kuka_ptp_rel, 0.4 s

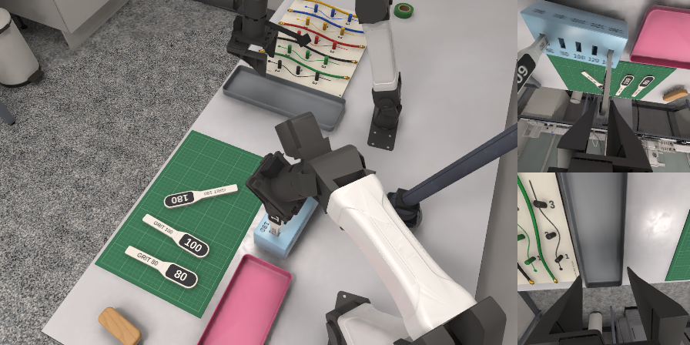R joints 1 21 79 77 90 1, 398 -295 120, 7 0 -100, 0 100 0, 75. L joints 47 -24 116 57 108 27, 257 140 170, 57 -15 -81, 25 97 0, 22. Camera 180 486 836, 16 -52 -84, -96 -29 0

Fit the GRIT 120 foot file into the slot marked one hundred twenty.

L: PTP_REL {A1 -0.18, A2 -0.65, A3 2.68, A4 -2.11, A5 0.00, A6 0.00}
